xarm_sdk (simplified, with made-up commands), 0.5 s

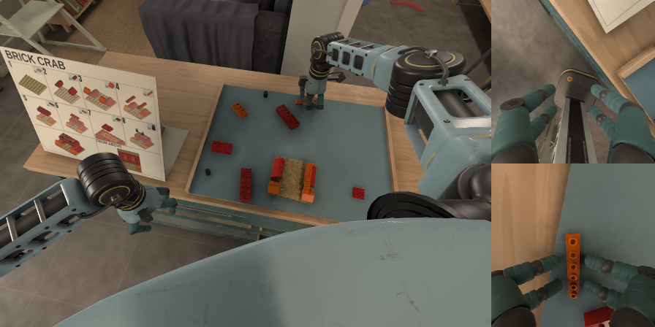R 565 -415 835, 0 0 -100, -97 26 0, 27, tips 19 -22 109, 19 21 109, -19 21 109, -19 -22 109. L 318 146 896, 0 0 -100, 31 -95 0, 49, tips 18 33 131, 19 -33 131, -19 -33 131, -19 33 131. Base. Head -19 63. Camera 114 -21 1447, 43 -15 -89, -33 -95 0
right.set_servo_cartesian([565.3, -414.6, 834.7, -179.9, -0.1, -105.1])
right.set_gripper_position(208)
right.move_thumb(18.5, -22.0, 108.9)
right.move_index(18.6, 21.4, 108.8)
right.move_middle(-18.6, 21.5, 108.8)
right.move_ring(-18.6, -21.9, 108.7)
left.set_servo_cartesian([317.5, 145.8, 896.4, -179.8, 0.1, 18.0])
left.set_gripper_position(375)
left.move_thumb(18.3, 32.7, 130.9)
left.move_index(18.6, -32.8, 130.9)
left.move_middle(-18.6, -32.8, 131.1)
left.move_ring(-18.6, 32.8, 131.1)
base.move(0.0, 0.0, 0.0)
head.move(-19.1, 62.9)

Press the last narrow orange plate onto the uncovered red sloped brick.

right.set_servo_cartesian([564.5, -415.5, 834.6, -179.9, -0.1, -105.1])
right.set_gripper_position(68)
right.move_thumb(18.5, -12.0, 108.8)
right.move_index(18.6, 13.0, 108.8)
right.move_middle(-18.6, 13.1, 108.8)
right.move_ring(-18.6, -13.5, 108.7)
left.set_servo_cartesian([317.7, 145.6, 896.8, -180.1, -0.3, 18.5])
left.set_gripper_position(378)
left.move_thumb(18.3, 32.9, 130.9)
left.move_index(18.6, -33.0, 130.2)
left.move_middle(-18.6, -33.4, 131.1)
left.move_ring(-18.6, 33.5, 131.2)
